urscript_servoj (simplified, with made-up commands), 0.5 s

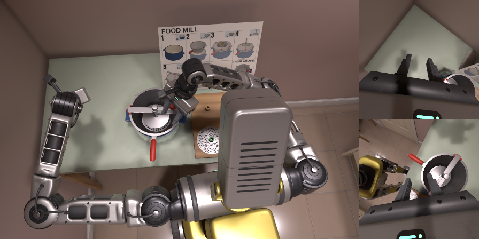R joints 81 -2 -58 89 -85 99 -32, 334 133 275, -25 39 -89, 84 54 0, 42. L joints 114 85 -96 108 -103 80 40, 462 451 271, 52 14 -84, 28 -96 1, 40. Torso joints 473. Base. Camera 3 175 1149, 34 -8 -94, -19 -98 1
right: servoj([1.4172, -0.0400, -1.0112, 1.5451, -1.4773, 1.7222, -0.5541])
right: rq_move(158)
left: servoj([1.9835, 1.4781, -1.6708, 1.8859, -1.7949, 1.4047, 0.6896])
left: rq_move(162)
set_torso([0.473])
set_base([0.000, 0.000, 0.0000])

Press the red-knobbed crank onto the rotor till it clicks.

right: servoj([1.4175, -0.0905, -1.0519, 1.3009, -1.5234, 1.6892, -0.7609])
left: servoj([1.9830, 1.4780, -1.6712, 1.8852, -1.7950, 1.4039, 0.6892])
set_base([0.000, 0.000, 0.0004])
